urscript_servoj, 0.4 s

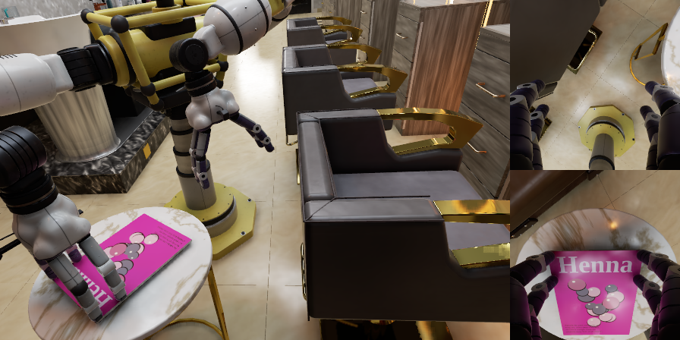R joints 109 75 -109 106 -87 86 19, 616 -635 92, 0 0 -100, -98 -20 0, 169, tips 29 -96 235, 29 99 234, -29 99 234, -29 -98 234. L joints 116 -5 -105 96 -78 81 -6, 563 -131 156, 19 14 -97, -21 -96 -18, 202, tips 29 117 234, 29 -117 234, -29 -117 235, -29 117 235. Torso joints 346. Camera 1274 -616 662, -66 52 -54, 67 74 -10
servoj([1.9106, 1.3149, -1.9047, 1.8570, -1.5162, 1.4986, 0.3276]) # right
rq_move(41) # right
set_thumb([0.029, -0.096, 0.235]) # right
set_index([0.029, 0.099, 0.234]) # right
set_middle([-0.029, 0.099, 0.234]) # right
set_ring([-0.029, -0.098, 0.234]) # right
servoj([2.0277, -0.0893, -1.8306, 1.6779, -1.3625, 1.4188, -0.1110]) # left
rq_move(0) # left
set_thumb([0.029, 0.117, 0.234]) # left
set_index([0.029, -0.117, 0.234]) # left
set_middle([-0.029, -0.117, 0.235]) # left
set_ring([-0.029, 0.117, 0.235]) # left
set_torso([0.346])

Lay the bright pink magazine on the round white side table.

servoj([1.9116, 1.3156, -1.9038, 1.8589, -1.5174, 1.4989, 0.3296]) # right
rq_move(60) # right
set_thumb([0.029, -0.062, 0.236]) # right
set_index([0.029, 0.046, 0.235]) # right
set_middle([-0.029, 0.045, 0.235]) # right
set_ring([-0.029, -0.045, 0.234]) # right
servoj([2.0613, -0.0616, -1.8763, 1.7167, -1.3452, 1.4420, 0.1825]) # left
set_middle([-0.029, -0.117, 0.234]) # left
set_ring([-0.029, 0.117, 0.234]) # left
